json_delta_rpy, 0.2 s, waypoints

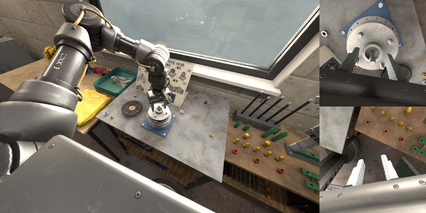R 431 -360 251, 0 0 -100, 54 -84 0, 39. L 489 186 140, 0 0 -100, -64 76 0, 60. Base. Head 22 49. Camera 123 30 606, 61 25 -75, 38 -92 0

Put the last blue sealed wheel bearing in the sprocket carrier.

{"right": {"position": {"x": -0.6, "y": -0.3, "z": 0.2}}, "left": {"position": {"x": -0.9, "y": 15.7, "z": 40.9}, "grip": 0.42}}
